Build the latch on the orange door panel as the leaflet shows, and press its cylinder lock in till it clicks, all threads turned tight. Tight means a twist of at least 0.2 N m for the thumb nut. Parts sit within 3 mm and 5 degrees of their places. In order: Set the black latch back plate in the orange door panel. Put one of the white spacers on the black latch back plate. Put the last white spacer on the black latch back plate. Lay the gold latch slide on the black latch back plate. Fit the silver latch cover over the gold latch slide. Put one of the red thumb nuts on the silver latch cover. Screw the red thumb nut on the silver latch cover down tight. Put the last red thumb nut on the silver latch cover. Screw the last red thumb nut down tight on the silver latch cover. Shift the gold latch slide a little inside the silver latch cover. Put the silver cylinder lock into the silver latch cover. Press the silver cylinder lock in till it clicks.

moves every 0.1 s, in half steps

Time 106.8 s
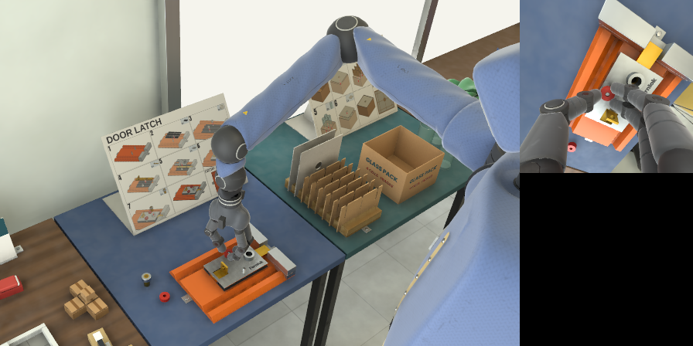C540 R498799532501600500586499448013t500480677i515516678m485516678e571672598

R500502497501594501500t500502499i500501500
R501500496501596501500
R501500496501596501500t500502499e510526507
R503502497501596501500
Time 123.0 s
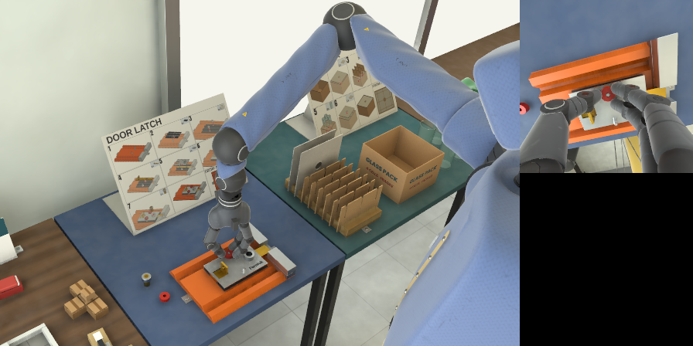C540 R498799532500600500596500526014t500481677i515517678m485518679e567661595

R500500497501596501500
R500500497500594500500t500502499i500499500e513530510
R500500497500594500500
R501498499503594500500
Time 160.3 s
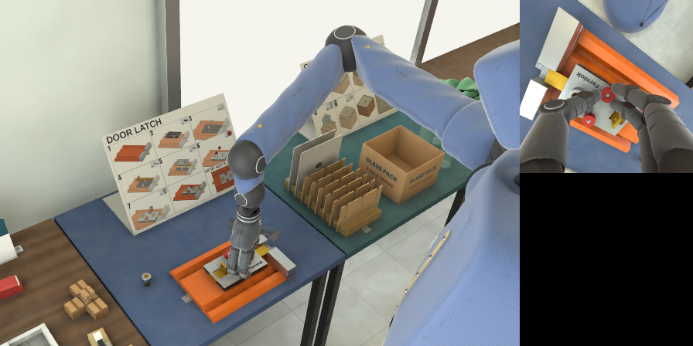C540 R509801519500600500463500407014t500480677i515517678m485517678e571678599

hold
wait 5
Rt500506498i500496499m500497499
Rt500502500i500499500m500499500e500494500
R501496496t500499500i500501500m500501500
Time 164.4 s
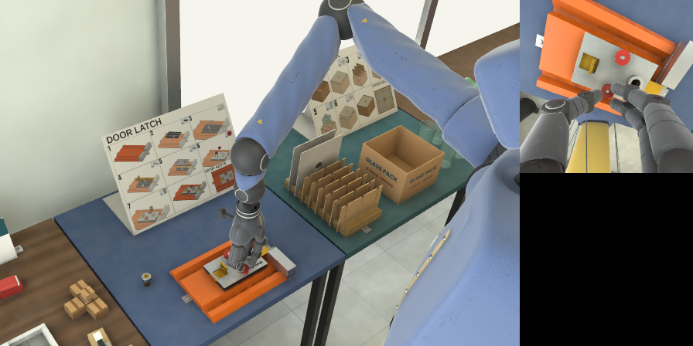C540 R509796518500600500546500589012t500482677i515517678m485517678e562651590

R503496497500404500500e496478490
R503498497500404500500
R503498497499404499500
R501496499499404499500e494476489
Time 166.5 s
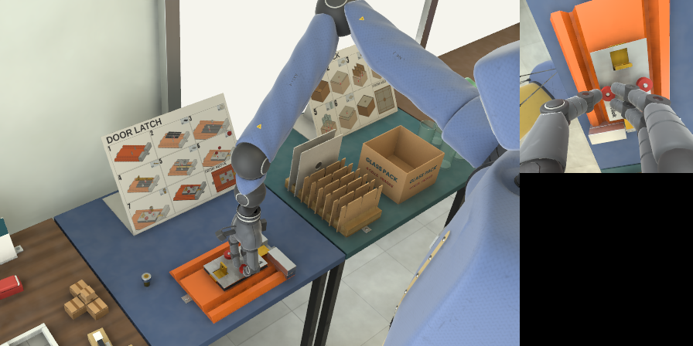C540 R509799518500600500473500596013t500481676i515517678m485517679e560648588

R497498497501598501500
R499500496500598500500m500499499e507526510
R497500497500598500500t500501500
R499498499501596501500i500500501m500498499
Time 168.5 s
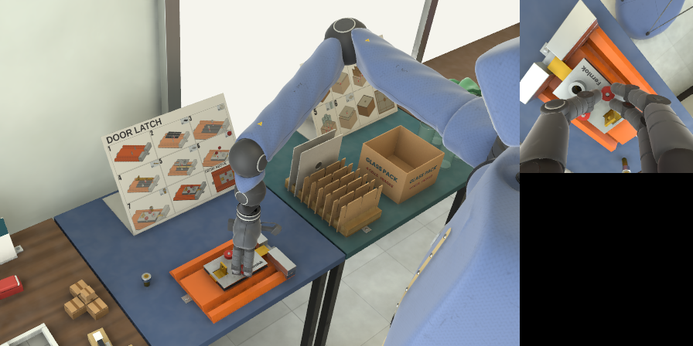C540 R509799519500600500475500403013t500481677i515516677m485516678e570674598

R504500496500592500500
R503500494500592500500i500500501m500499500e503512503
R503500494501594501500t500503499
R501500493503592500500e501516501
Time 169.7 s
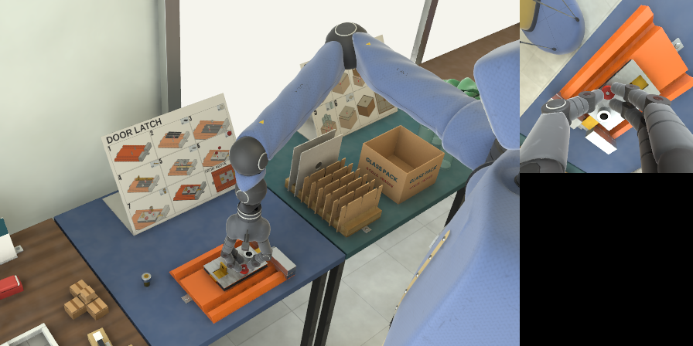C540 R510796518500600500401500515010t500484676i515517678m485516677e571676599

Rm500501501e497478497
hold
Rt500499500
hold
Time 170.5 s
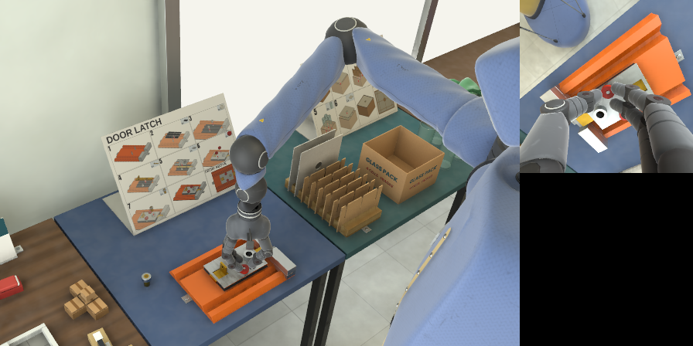C540 R510796518500600500400500492013t500482676i515517678m485517678e570672598

R500498500500406500500
R500498500500406500500e499482499
R501500499500406500500
R499496499500406500500
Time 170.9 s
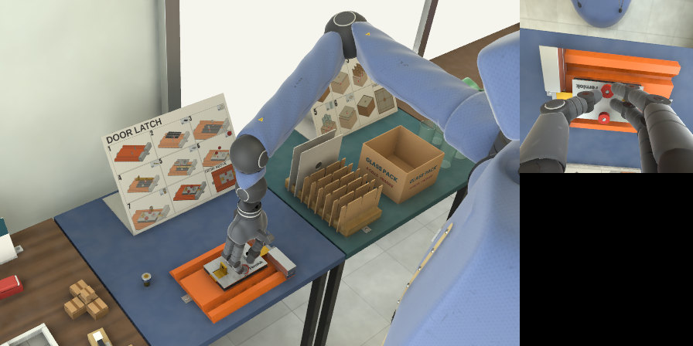C540 R509796519499600500431499428013t500482676i515517678m485517678e569668597

R500498500500406497500e497482494
R499496499499408499500
R497496497500406500500e499480496
R499496499500406500500
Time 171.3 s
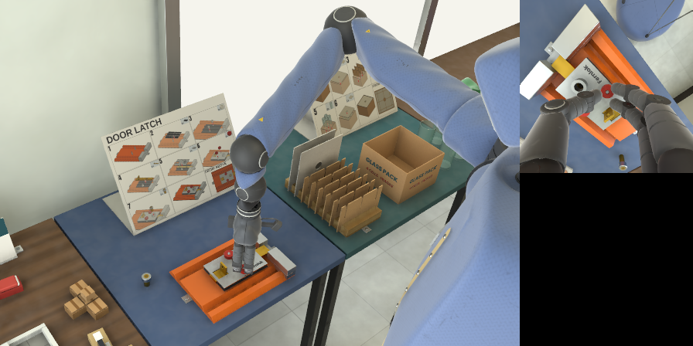C540 R509796519500600500496500400013t500482676i515517678m485517678e568663596

R500498497499406499500e496480496
R497496497500406500500
R497498497500406500500
R501500496500406500500e493486493
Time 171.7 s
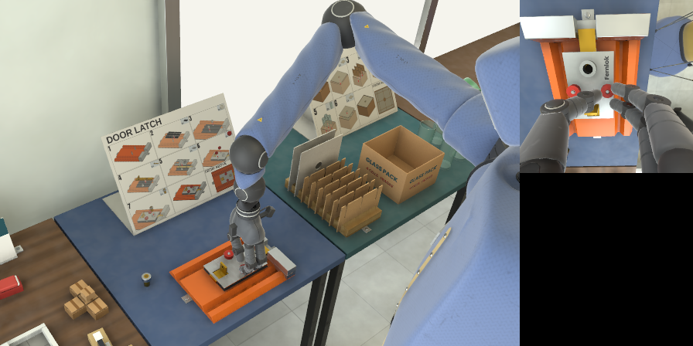C540 R509796519500600500562500422013t500482676i515517678m485517678e566659594

R499496496500404500500
R499496496500406500500
R500498494500406500500e493480490
R501496496500406500500
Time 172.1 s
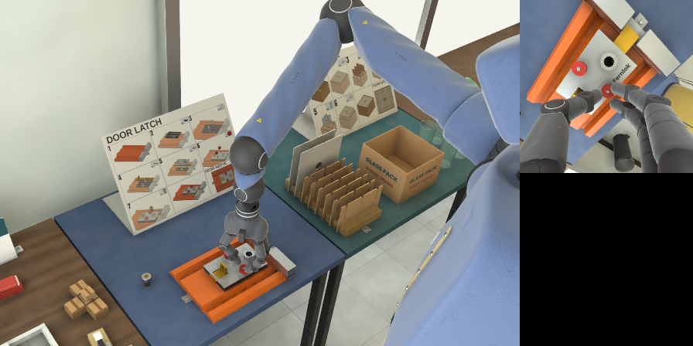C540 R508796519500600500599500483013t500482676i515517678m485517678e564654592

R501498496499404499500
R500496494499406499500e493480490
R501498496500406500500
R501498496500404500500
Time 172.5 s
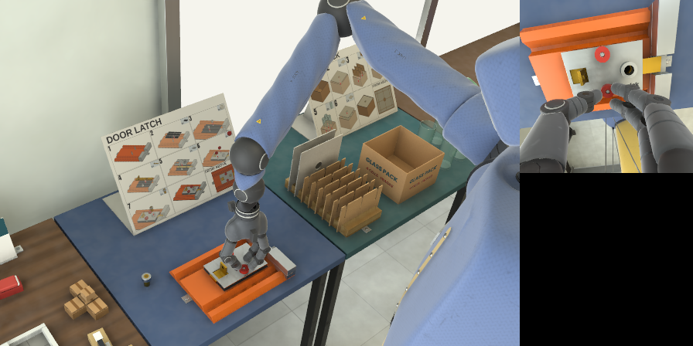C540 R508796518500600500585500553013t500482676i515517678m485517678e562649590

R503496497500406500500e493478487
R501496496500408500500
R501498496500408500500
R503498497499404499500e493478487
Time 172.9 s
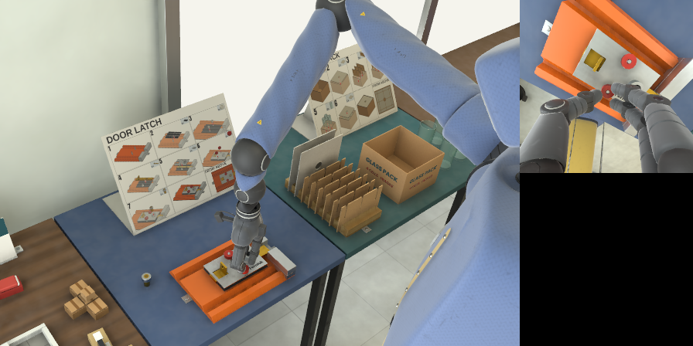C540 R509796518500600500529500596013t500482676i515517678m485517678e560644587

R504498499500406497500
R503496497500406500500
R503496497500408500500e494480489
R503498497499426499500e499496499
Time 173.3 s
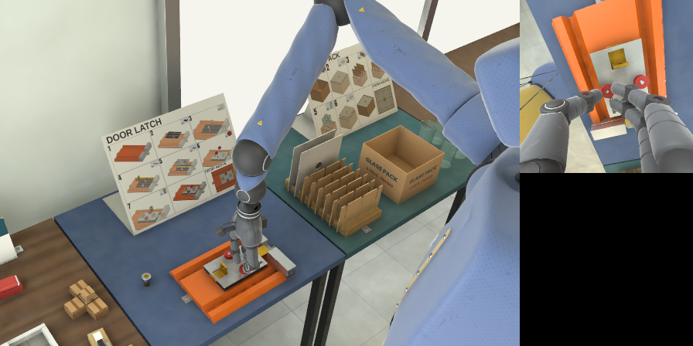C540 R509796518500600500459500591013t500482676i515517678m485517678e557638583

R501498499499454499500e511522517
R501502499500478500500e513530521
R501506499
R500508497
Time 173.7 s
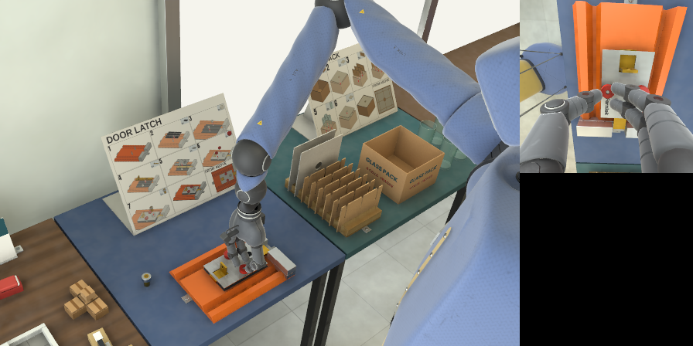C540 R509797518500600500439500579013t500482676i515517678m485517678e559642585

R500512497
R501510496
R501506496
hold
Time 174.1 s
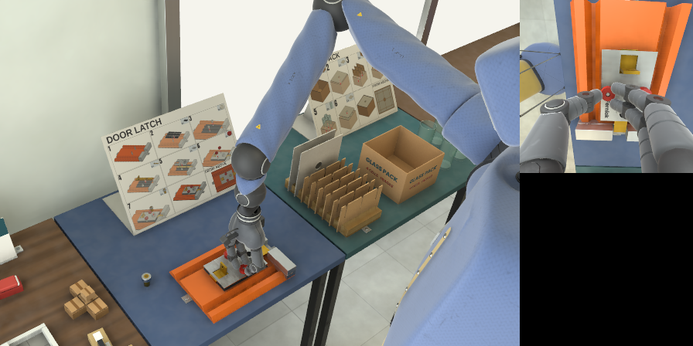C540 R509799518500600500439500580013t500482676i515517678m485517678e558644585

hold
R500502497500542500500
R499502496500582500500i500500501
R497502497501596501500e510530515
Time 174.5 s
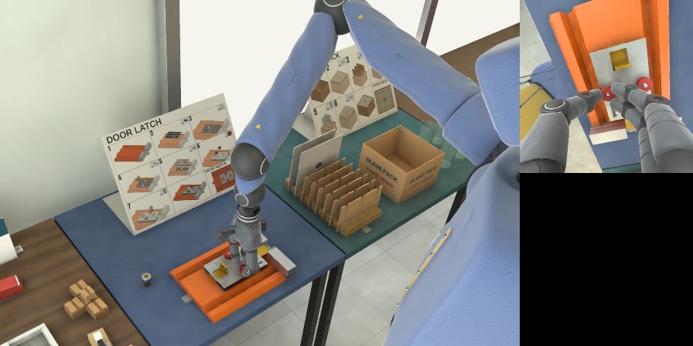C540 R509799518500600500474500597013t500482676i515517678m485517678e559647587

R499502499501600501500t500500501
R500502497501598501500m500499499
R500502497500598500500e511530514
R499502499500598500500
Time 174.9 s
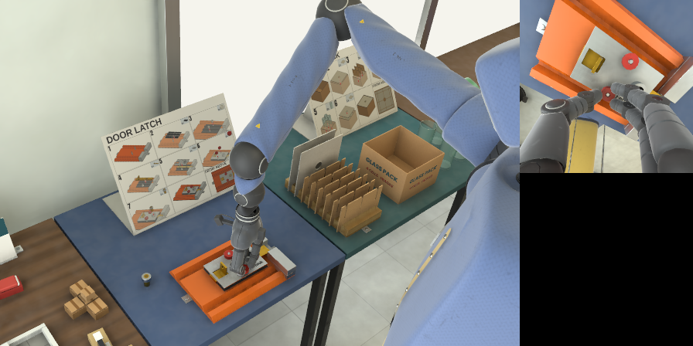C540 R508799518500600500547500588013t500482677i515517678m485517678e561652590

R500502500501598501500
R501500499501598501500e510528513
R501502499501600501500
R501502499501598499500
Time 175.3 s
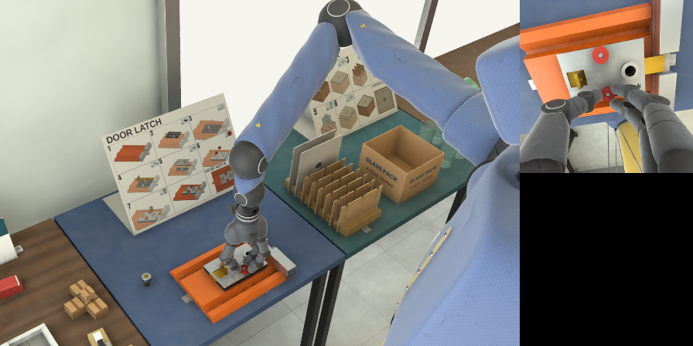C540 R508799518500600500594500533013t500481677i515517678m485517678e563657592

R501500499500598500500e511528511
R501502499501598501500t500501499i500500499m500498500
R501502499501598501500
R501502499500598500500e511526508
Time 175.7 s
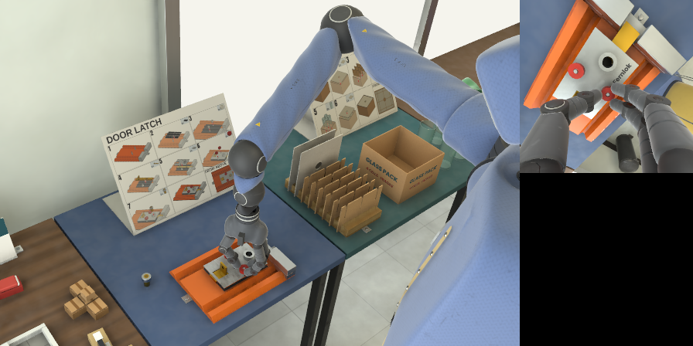C540 R508799519500600500592500461013t500481677i515517678m485517678e566663595

R501502499500600500500
R503500497500598500500m500499501
R503502497500596500500e510528507
R503502497503596500500i500500501
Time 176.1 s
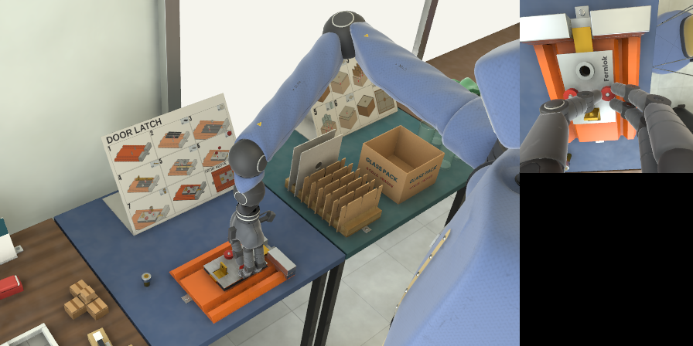C540 R509799519500600500543500410013t500481676i515517677m485517679e568668596

R503502497503596500500m500499500
R503502497500594500500t500502500e510522510
R504502496500594500500
R504504496501594501500
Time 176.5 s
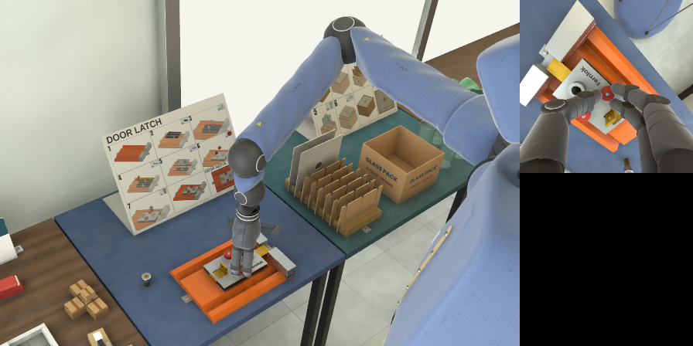C540 R509799519500600500473500404013t500481677i515517678m485516678e569672597

R504502496501592501500m500499499e510526507
R504502496500594500500
R503502494500594500500e509520506
R503502494501594501500t500502500
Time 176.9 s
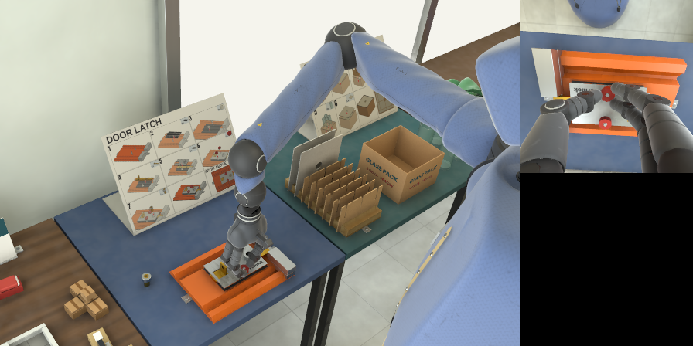C540 R509800519500600500417500445013t500481677i515517678m485517678e570676598

R503500494501594501500m500499500
R501500493500594500500
R501502493500594500500t500503499
R500498494500574500500
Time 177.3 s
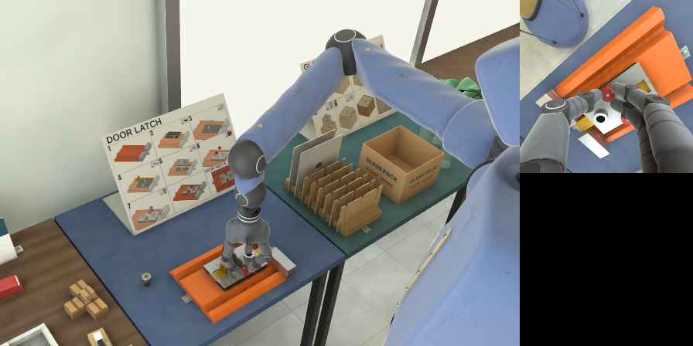C540 R510799519500600500401500511013t500482677i515517679m485518678e571681599

R500490494500534500500m500498499
R501484496i500499499e493454499
R500480497e491438497
R500482497501500501500t500499500
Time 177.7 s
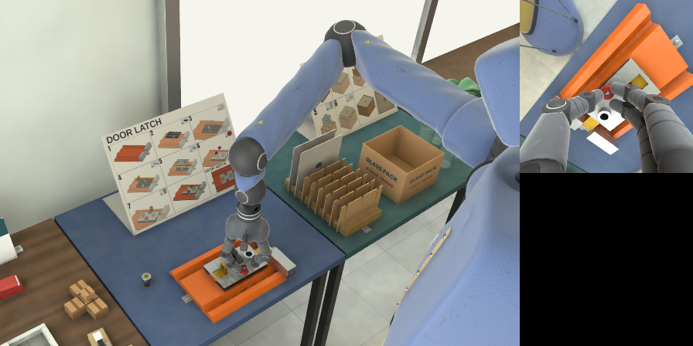C540 R509796518500600500402500519010t500484676i515516678m485516678e570674598

R503492497t500498500m500500501
hold
hold
hold
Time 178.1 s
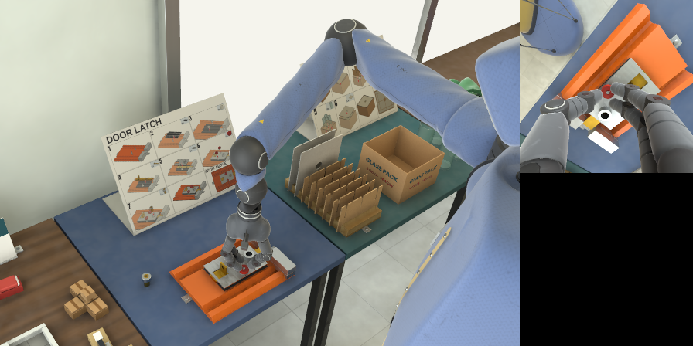C540 R510796518500600500402500519012t500482676i515516678m485516679e570674598

R501496499500462500500e501490501
R501496499499422499500
R499498499499410499500e500484500
R501500499500408500500
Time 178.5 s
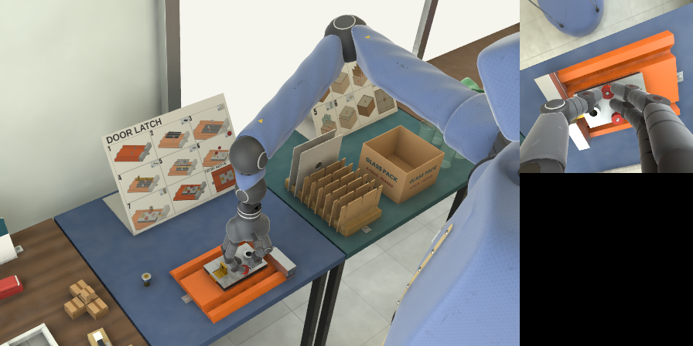C540 R510797519500600500407500464012t500482676i515516678m485516679e569671598

R500494500500408500500e501482499
R500496500500406500500
R500498500499404499500e497482494
R497496500499404499500
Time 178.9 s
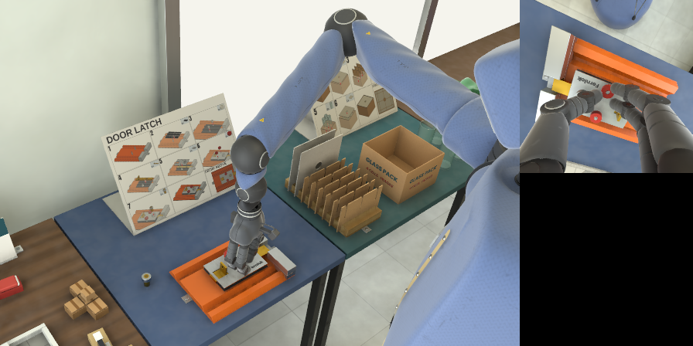C540 R509796519500600500454500411012t500482676i515516678m485516679e569666597

R497498497500406500500
R499496499500404500500e493482493
R500498497500404500500
R499498496500404500500e494482494
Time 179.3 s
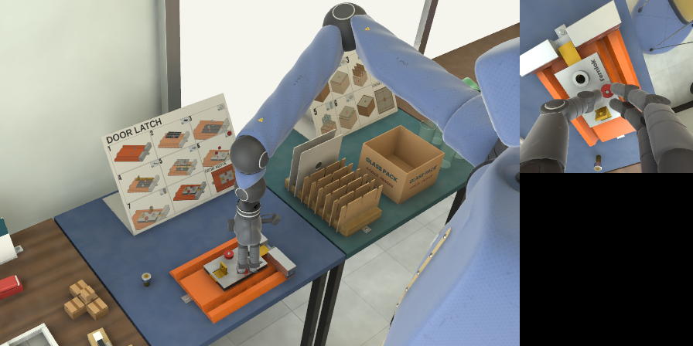C540 R509796519500600500525500403012t500482676i515516678m485516679e567662595

R500498497500406500500
R497496497500404500500e494480494
R499498496499404499500
R499496496501404499500e490478490
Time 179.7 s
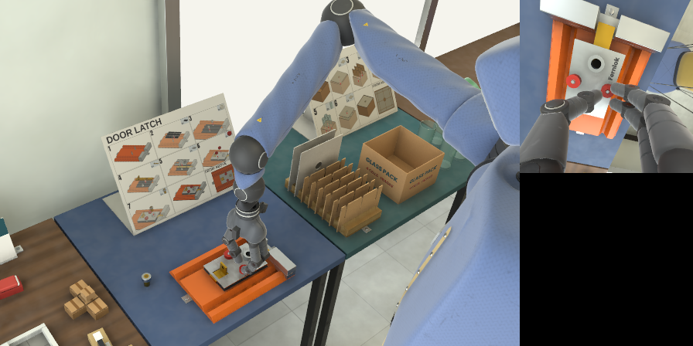C540 R508796519500600500584500445012t500482676i515516678m485516679e565657594

R500498497500406500500
R500496494500404500500e494478492
R501498496500404500500
R500498494499402499500e491478489
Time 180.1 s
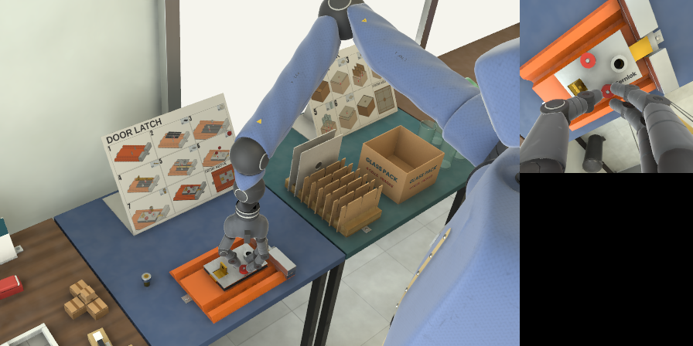C540 R508796519500600500599500515012t500482676i515516678m485516679e563652591

R501498496499406499500
R501496496500404500500
R503496497500404500500e491478489
R501498496500404500500
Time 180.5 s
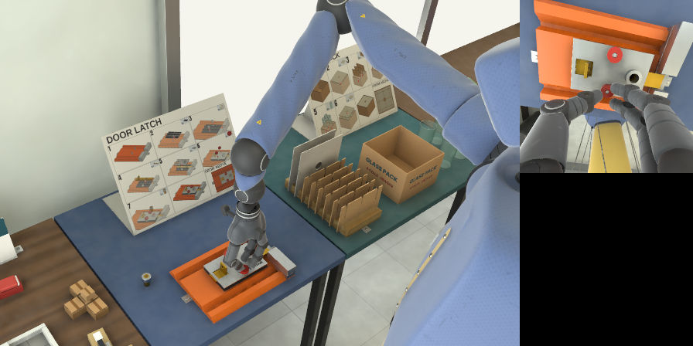C540 R509796518500600500563500578012t500482676i515516678m485516679e561647588

R501498496500404500500
R503498497499406499500e493480487
R501496499499404499500
R503496497500404500500
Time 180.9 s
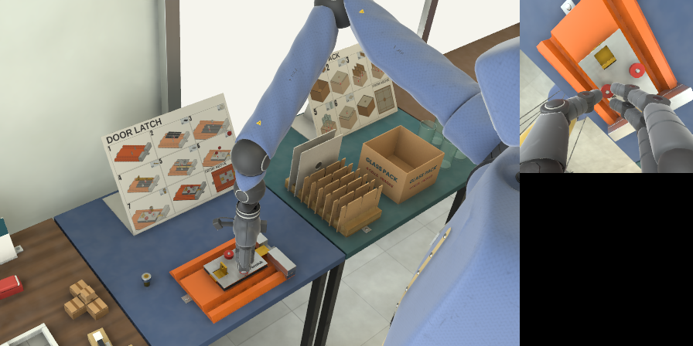C540 R509796518500600500495500600012t500482676i515516678m485516679e558641585

R503496497500404500500e491478486
R503498497499408499500
R503498497500430500500e501502501
R501498499500460500500e513526518
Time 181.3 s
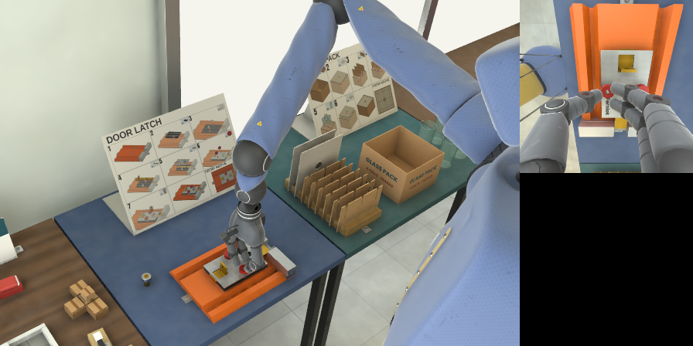C540 R509796518500600500440500580012t500482676i515516678m485516679e557638583

R501502499500482500500
R501506499
R501510496
R501514496
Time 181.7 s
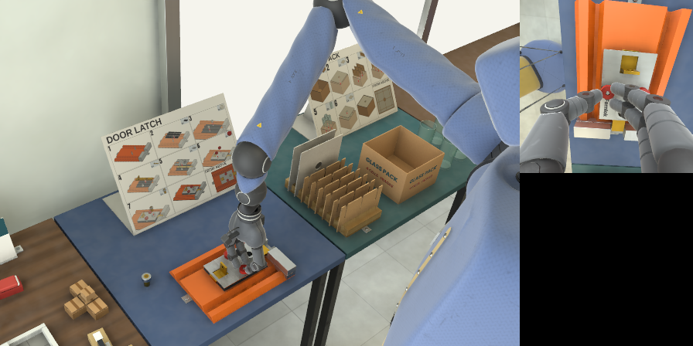C540 R509798518500600500436500577012t500482676i515516678m485516679e558641584

R500512497
hold
R500502497i500501501m500501500
Rt500500501
Ri500502501
Rm500501500
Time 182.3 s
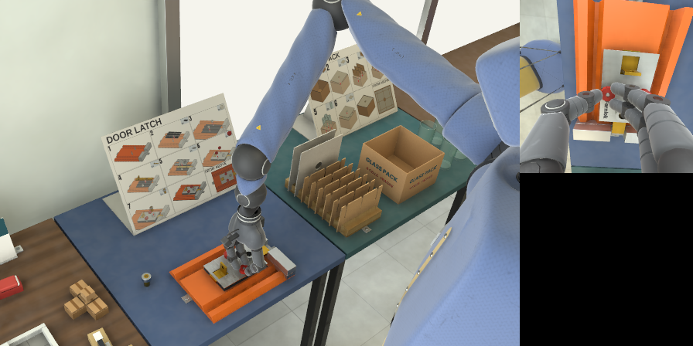C540 R509799518500600500436500577012t500482677i515516678m485516678e557643584

R501502499500504500500
R500502497500536500500i500501501m500501500
R499500496500576500500
R497500497500594500500m500501500
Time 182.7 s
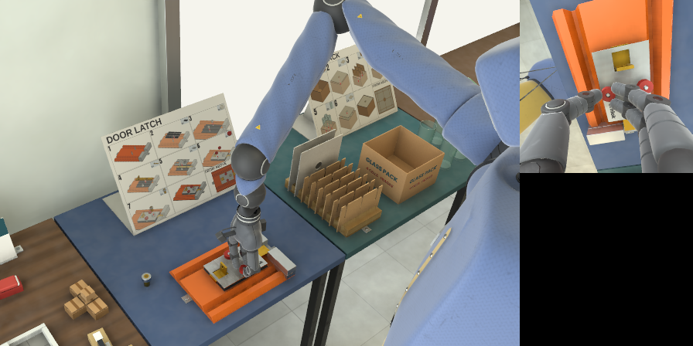C540 R509800518500600499469501595014t500481677i515517678m485518678e558646586

R499500499501598501500
R500500497503600500500e509528514
R500500497503598500500t500501499i500499500m500499500
R499500499501598501500
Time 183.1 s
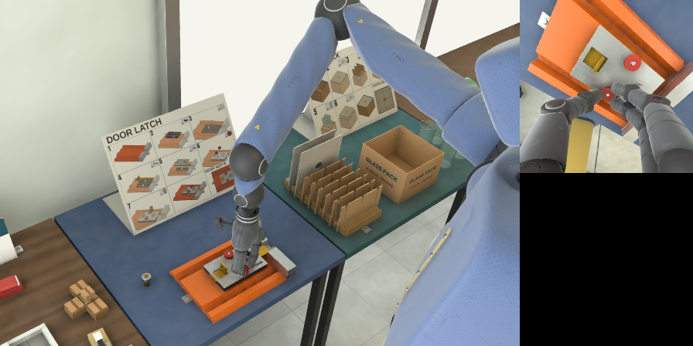C540 R509800518500600500541500591014t500481677i515518679m485518678e560651589

R499498499501600501500i500499499e514526517
R503498500500598500500m500498500
R501498499501598501500e513524513
R501498499501598501500
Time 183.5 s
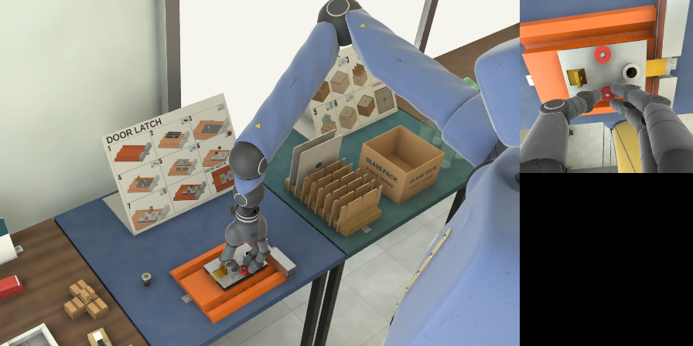C540 R508800518500600500592500539014t500480677i515517678m485517678e563657592

R501498499501598501500t500502499
R501498499500596500500e510524510
R501498499500596500500t500503499m500498499
R501500499503598500500
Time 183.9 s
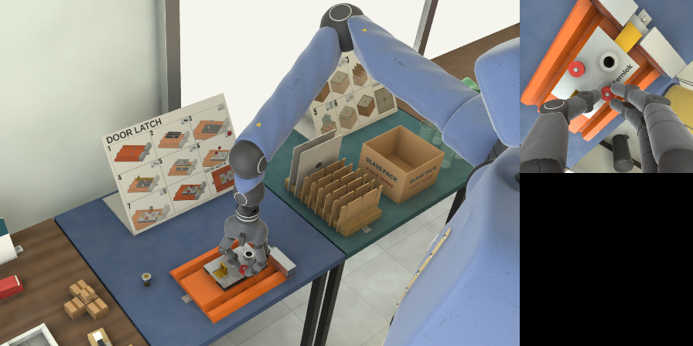C540 R509799519500600500594500466014t500481677i515517678m485517678e565662594

R501502499503596500500e509526508
R501502499500596500500
R503500500500596500500t500503500e511526511
R504500499501596501500m500499500
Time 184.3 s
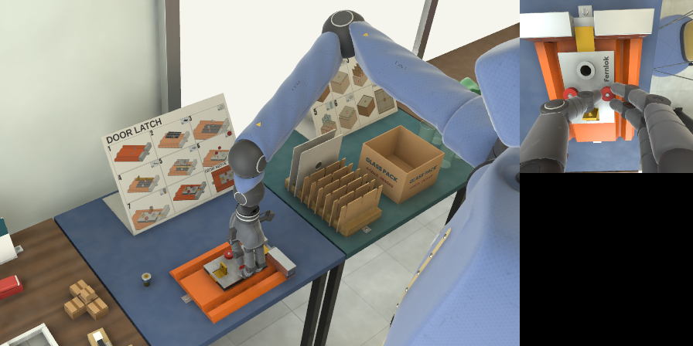C540 R509799519500600500546500411013t500481677i515517678m485517678e567667596

R503502497501594501500i500500501e510524507
R504502496500592500500
R504502496500592500500t500503499
R503502494500594500500e506522506
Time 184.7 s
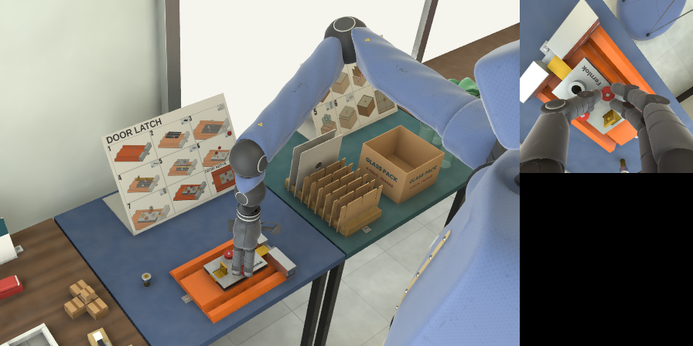C540 R509800519500600500477500403012t500482677i515517678m485517678e569672598

R503502494500594500500
R503504494501592501500
R503502494501592501500e504522504
R503502494500594500500
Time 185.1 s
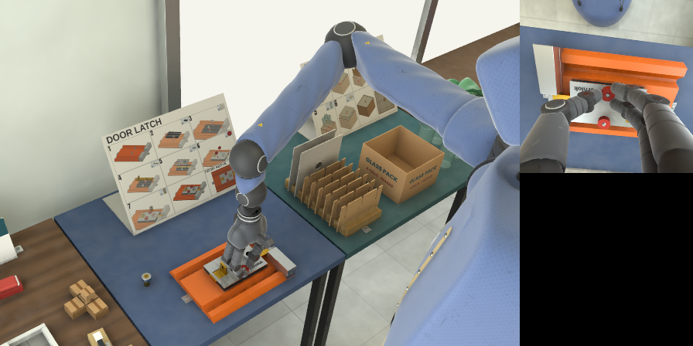C540 R510800519500600500419500441012t500482677i515517678m485517678e570675598

R501502493500594500500i500500499
R501502493500592500500e506522503
R501502493500594500500
R500498494500572500500
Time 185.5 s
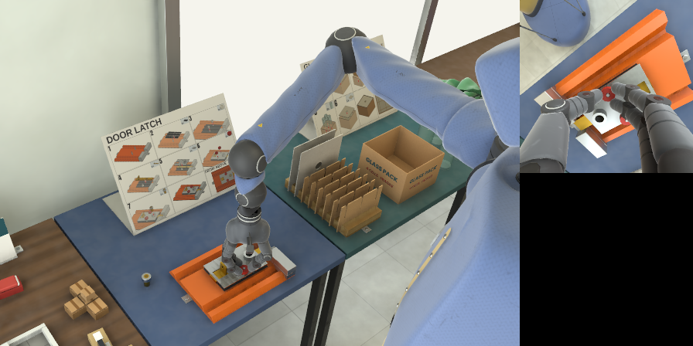C540 R510800519500600500400500507013t500482676i515517678m485517678e571680599

R500492494500534500500
R500486494
R500480497
R500484497t500499500
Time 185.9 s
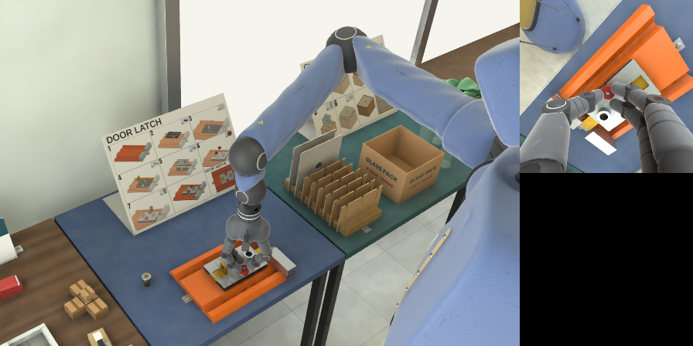C540 R510797519500600500401500515010t500484676i515517678m485516678e572679599

Rt500498500m500501500
hold
hold
hold
R501496499500460500500
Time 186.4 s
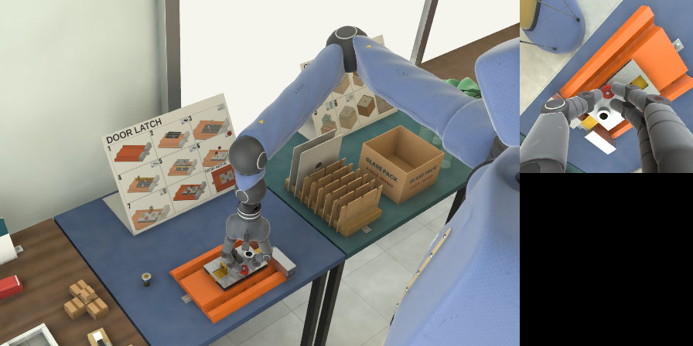C540 R510797518500600500401500511012t500482676i515517678m485517678e572679599

R501496499500420500500
R500496500500406500500
R500498500500408500500
R500498500500406500500e480420486
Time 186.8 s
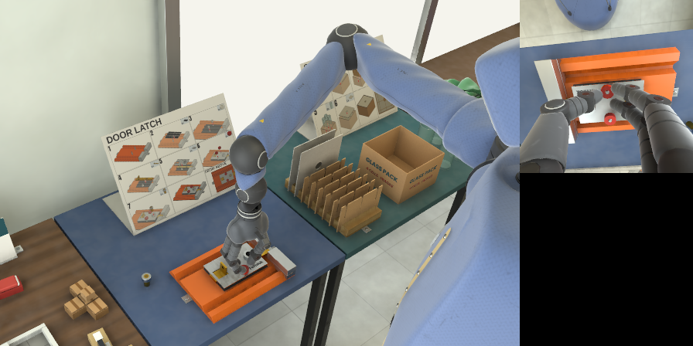C540 R510797519500600500417500444012t500482676i515517678m485517678e572677599

R500498500500406500500
R497492500500404500500
R501500499500406497500e499484496
R500496500499404499500
